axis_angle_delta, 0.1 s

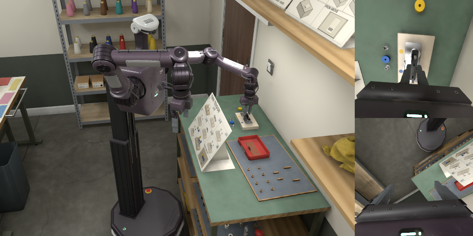R 396 -347 496, 0 0 -100, 0 100 0, 110. L 549 494 78, 0 0 -100, 88 47 0, 16. Base. Camera 792 -1378 1238, -31 78 -55, 93 36 -1

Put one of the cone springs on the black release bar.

right position: -0.1 0.0 0.0; rotation: 0.39 -0.92 -0.02 0.1
left position: -0.7 -0.8 3.0; gripper: 2.8
base: 0.0 0.0 0.0
